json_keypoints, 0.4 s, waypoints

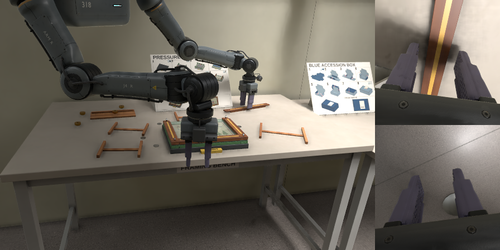R 549 -120 97, 0 0 -100, 86 50 0, 40. L 374 674 27, 0 0 -100, 88 -48 0, 48. Base. Camera 903 -736 485, -50 79 -37, 84 54 3
{"right": {"points": [549.6, -120.2, 217.1, 523.4, -135.2, 97.1, 575.3, -104.9, 97.1]}, "left": {"points": [374.1, 674.4, 146.5, 403.6, 657.6, 26.5, 344.0, 690.6, 26.6]}, "base": [0.0, 0.0, 0.000]}

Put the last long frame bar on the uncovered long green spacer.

{"right": {"points": [549.7, -120.2, 217.1, 523.5, -135.3, 97.2, 575.4, -105.0, 97.1]}, "left": {"points": [372.8, 674.9, 135.6, 402.7, 658.4, 15.6, 343.0, 691.3, 15.6]}, "base": [0.0, 0.1, 0.000]}
